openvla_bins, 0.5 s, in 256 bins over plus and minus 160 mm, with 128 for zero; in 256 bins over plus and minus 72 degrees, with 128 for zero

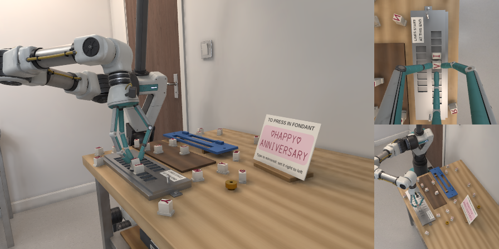R -150 93 722, 17 99 1, -99 17 -4, 22, tips 0 -18 199, 16 10 199, -13 7 198. Camera 268, -4 -98 -19

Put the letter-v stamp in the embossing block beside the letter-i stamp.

125 132 129 131 127 134 13 128 127 128 129 128 128 127 129 128
